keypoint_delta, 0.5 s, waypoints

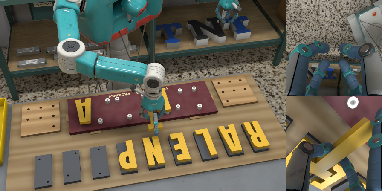R 35 1023 857, -1 100 0, 98 1 19, 16, tips 0 -12 121, 80 0 121, 0 17 123, -75 0 122. L 374 929 1357, 1 100 1, -49 1 -87, 26, tips 0 20 123, 20 0 123, 0 -20 123, -19 0 123. Base. Camera 1115, 0 73 69, 100 0 0

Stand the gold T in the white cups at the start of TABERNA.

R648502617514501502485501496t500531473i504500497m500455453r500500500 L500500500498500496502500504t500500500i500500500m500500500r501500500 B500500500
